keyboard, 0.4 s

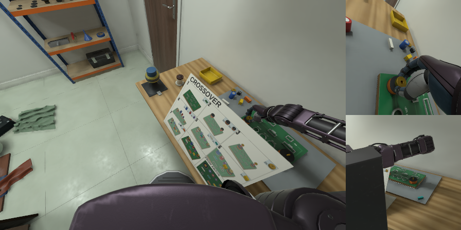R 390 507 304, 0 100 -1, 11 1 99, 19, tips 12 23 104, 20 54 105, 6 55 105, -9 36 47, -18 35 43. Base. Camera 573, 0 84 54, 100 0 0

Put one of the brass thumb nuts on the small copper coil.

> r1 w1 e41 x14
